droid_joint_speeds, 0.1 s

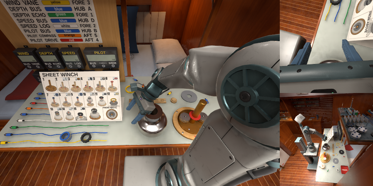R joints -10 -3 0 137 43 61 54, 305 183 172, -21 57 -79, 94 35 0, 70. Torso joints 555. Base. Head -1 47. Camera 3 149 646, 68 -1 -73, -1 -100 0

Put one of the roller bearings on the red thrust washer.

[-0.35, 0.35, 0.37, -0.18, 0.26, -0.33, 0.11, 0.37, 0.000, 0.000, 0.000, 0.00, 0.00, 0.00]
